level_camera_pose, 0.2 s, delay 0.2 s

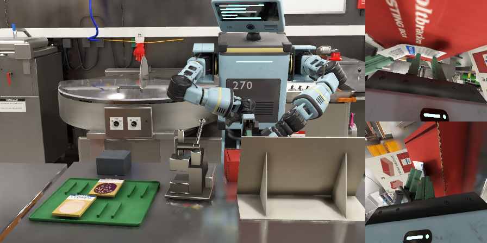R 274 529 1702, -1 57 -82, 1 82 57, 0. L 271 542 1618, -77 64 0, 0 0 -100, 28. Base. Camera 1493, 0 24 97, 100 1 0
R569632676499557418501582557000 L568636654423564500500500400028 B500500500

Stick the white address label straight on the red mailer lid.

R569632676499557418501582557017 L568638655423564501499500400029
